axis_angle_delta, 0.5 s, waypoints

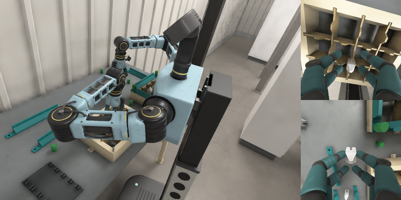R 428 -271 143, 1 -1 -100, -94 33 -1, 19, tips 19 -17 131, 19 18 131, -19 10 129, -19 -12 129. L 303 16 109, -3 0 -100, -2 -100 0, 39, tips 19 28 131, 19 -27 131, -19 -26 131, -19 25 130. Base. Camera -6 696 760, 17 -80 -57, -93 -32 17

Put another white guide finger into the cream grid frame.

right position: -5.8 11.6 0.3; rotation: 0.18 0.12 0.98 3.2; gripper: 0.4; thumb: 0.0 0.2 -0.1; index: 0.0 -0.5 -0.2; middle: 0.0 0.2 0.0; ring: 0.0 -0.2 0.0
left position: 12.3 -0.9 0.0; rotation: 0.01 -0.04 1.00 29.6; gripper: 3.9; thumb: 0.0 0.0 0.0; index: 0.0 -0.1 0.0; middle: 0.0 -0.1 0.0; ring: 0.0 0.2 0.1
base: 0.0 0.0 0.0
